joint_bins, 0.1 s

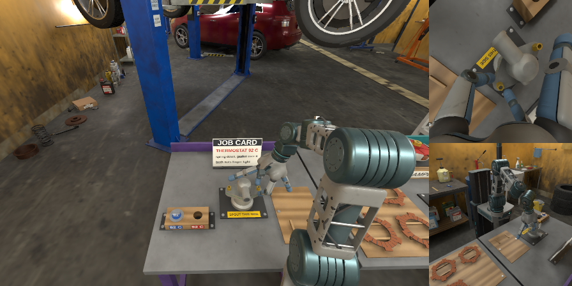R joints 32 -21 4 120 -29 55 14, 507 -37 964, 1 28 -96, 100 -2 0, 31, tips 0 -28 159, 124 0 138, 0 22 158, -124 0 138. Torso joints 572. Base. Camera 27 159 1557, 79 -3 -61, -4 -100 0

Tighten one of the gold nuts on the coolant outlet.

128 128 129 127 128 128 127 41 128 128 128 128 128 128 128 128 128 128 128 128 128 128 128 128
